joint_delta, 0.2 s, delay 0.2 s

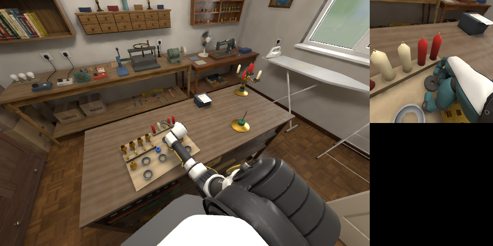R joints 15 8 77 -14 -52 70, 565 -330 6, 36 25 -90, 56 -83 0, 30, tips 16 16 107, 16 78 108, 6 44 75, -10 40 66, -21 39 60. Torso joints 442. Base. Head -37 46. Camera 56 -53 696, 55 -42 -72, -61 -79 0

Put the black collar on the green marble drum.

R500500499500500500491t501506500i501491500m501500500r500500500l500500500 B500500500 E500500
